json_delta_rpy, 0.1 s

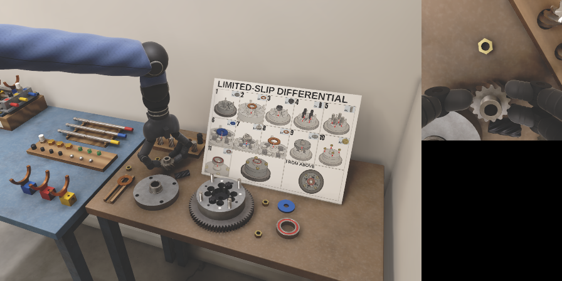R 775 -612 829, 1 -1 -100, 29 -96 1, 38, tips 0 -33 159, 15 24 160, -15 30 160. Base. Camera -131 -587 1524, 81 -15 -57, -22 -97 -6

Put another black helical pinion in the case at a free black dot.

{"arm": {"position": {"x": 1.2, "y": 2.6, "z": -4.7}, "grip": 0.15}}
